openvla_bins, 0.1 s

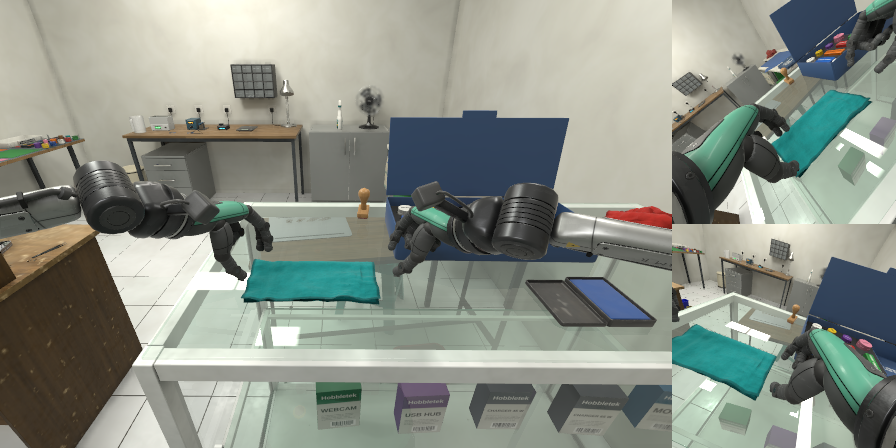R 102 54 511, -43 67 60, -1 -67 74, 26, tips 15 19 125, 15 75 126, 6 43 74, -10 40 66, -21 39 59. L -137 56 498, 25 77 58, -37 64 -68, 50, tips 15 -14 124, 24 -79 126, 7 -79 125, -10 -40 66, -21 -39 60. Base. Head 0 23. Camera 367, 0 -89 -46

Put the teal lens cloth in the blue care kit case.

133 125 126 124 130 128 67 128 128 128 128 128 128 128 128 128 128 128 128 128 128 128 131 127 130 128 135 135 132 128 128 128 128 128 128 128 128 128 128 128 128 128 128 128 128 128 128 128 128
